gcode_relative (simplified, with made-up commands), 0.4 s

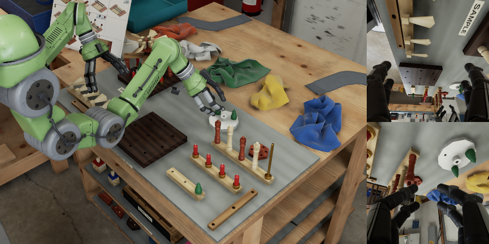R 651 -242 1017, 40 -48 -78, 78 63 0, 33, tips 19 -25 146, 18 24 146, -18 25 147, -18 -24 146. L 490 143 1008, 4 -50 -87, 100 9 0, 126, tips 18 74 147, 18 -74 147, -18 -74 147, -18 74 147. Base. Camera -177 -999 1885, 51 57 -64, 73 -68 -2

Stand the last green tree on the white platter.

T1 G91 G1 X-81.7 Y-56.8 Z-9.8 A1.8 B1.1 C-2.4 S32.9
T2 G91 G1 X0.3 Y0.0 Z-0.2
